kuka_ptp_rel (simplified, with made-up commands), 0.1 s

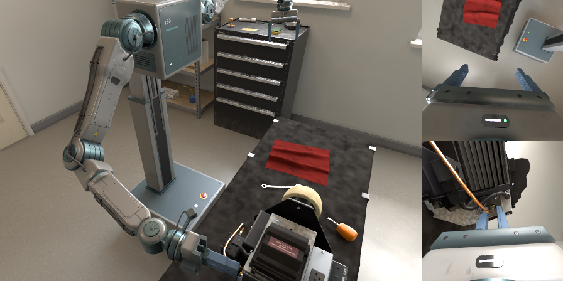R joints 5 45 74 140 -21 1, 670 -579 187, 98 17 -6, 9 -12 99, 18. L joints 6 104 125 -70 71 -41, 428 403 424, 19 -23 -96, -95 -29 -12, 110. Torso joints 778. Camera 775 -855 776, -41 69 -60, 86 51 0

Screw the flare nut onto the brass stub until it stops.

R: PTP_REL {A1 -0.06, A2 0.05, A3 0.00, A4 0.25, A5 -0.01, A6 -0.17}
R: GRIP(21.4)
L: PTP_REL {A1 0.03, A2 0.07, A3 0.08, A4 0.03, A5 -0.05, A6 0.06}
